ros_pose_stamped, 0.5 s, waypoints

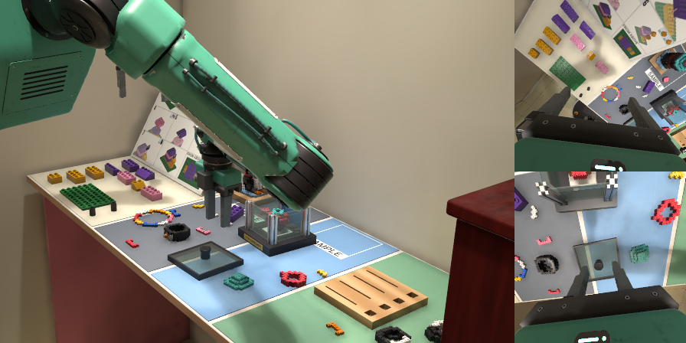R 478 -147 106, 0 0 -100, -28 -96 0, 45. L 659 241 291, 0 0 -100, 29 -96 0, 110. Base. Camera -616 -992 709, 78 53 -34, 57 -82 2
right_pose: {position: {x: 0.4776, y: -0.1466, z: 0.1064}, orientation: {x: 0.990, y: -0.141, z: 0.001, w: 0.000}}
right_gripper: {position: 0.0448}
left_pose: {position: {x: 0.6591, y: 0.2413, z: 0.2910}, orientation: {x: 0.989, y: 0.149, z: 0.002, w: 0.002}}
left_gripper: {position: 0.1100}
base: {forward: 0.0000, left: 0.0000, turn_left: 0.000}

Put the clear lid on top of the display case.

right_pose: {position: {x: 0.4547, y: -0.1325, z: 0.0773}, orientation: {x: 0.991, y: -0.134, z: -0.003, w: -0.001}}
left_pose: {position: {x: 0.6594, y: 0.2412, z: 0.2908}, orientation: {x: 0.989, y: 0.149, z: 0.002, w: 0.002}}
base: {forward: 0.0001, left: 0.0001, turn_left: 0.000}
